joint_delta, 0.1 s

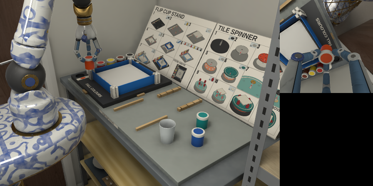R joints 3 19 48 114 -17 55 -68, 368 245 170, -1 0 -100, -53 85 1, 36, tips 0 -26 146, 22 13 146, -23 13 146. Torso joints 571. Base. Camera -85 -847 644, 47 73 -49, 83 -56 -3

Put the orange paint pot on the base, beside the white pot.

R407560487430459524570485t500513495i484492493m516489493 B500500500
